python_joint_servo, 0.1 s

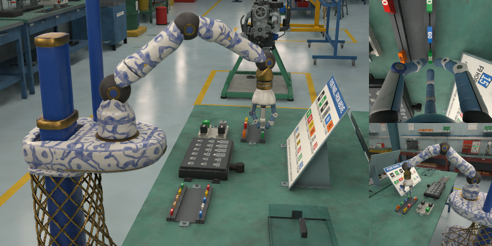R joints -11 43 13 80 -10 58 56, 577 186 65, 0 1 -100, 87 -50 0, 19, tips 0 -18 147, 15 9 147, -15 9 146. Torso joints 525. Base. Camera 630 -1707 705, -18 93 -32, 98 18 -1
arm.servo_j([-0.195, 0.756, 0.231, 1.388, -0.175, 1.011, 0.979])
arm.gripper.move(0.019)
arm.move_thumb(0.000, -0.018, 0.147)
arm.move_index(0.015, 0.009, 0.147)
arm.move_middle(-0.015, 0.009, 0.146)
torso.move(0.525)
base.move(0.000, 0.000, 0.000)

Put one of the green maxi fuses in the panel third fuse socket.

arm.servo_j([-0.195, 0.759, 0.230, 1.389, -0.175, 1.006, 0.979])
arm.move_thumb(0.000, -0.018, 0.146)
